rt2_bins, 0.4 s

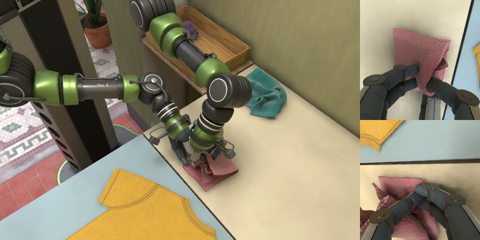R 467 -39 21, 45 -15 -88, -83 28 -48, 0, tips 0 -4 146, 12 2 147, -12 2 146. L 526 -31 85, 5 13 -99, -32 -94 -14, 0, tips 0 8 143, 12 -9 145, -12 -9 145. Base. Camera 683 -412 776, -33 51 -79, 84 54 0

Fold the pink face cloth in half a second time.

0 128 128 128 128 128 128 255 128 128 128 128 128 128 128 128 128 132 137 134 128 128 128 255 128 128 128 128 128 128 128 128 128 128 128 128
